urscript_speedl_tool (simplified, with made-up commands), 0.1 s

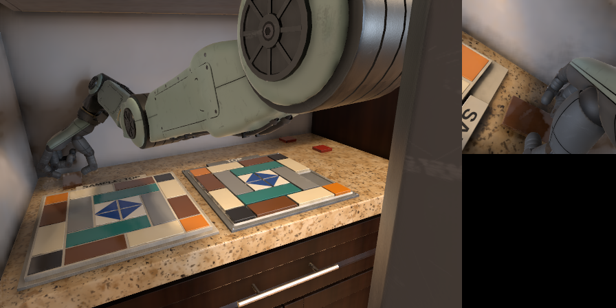R -457 323 792, 0 100 0, -95 0 -32, 31, tips 22 21 131, 22 91 133, 8 53 89, -13 48 80. Base. Camera 341, -1 32 95, 100 3 0

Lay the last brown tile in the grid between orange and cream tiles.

speedl(in_tool([0.002, 0.000, 0.042, 0.00, 0.00, 0.00]), a=5)
rq_move(185)
set_thumb([0.000, 0.010, -0.016])
set_index([0.000, -0.014, -0.010])
set_middle([0.000, 0.000, 0.000])
set_ring([0.000, 0.000, 0.000])
set_base([0.000, 0.000, 0.00])
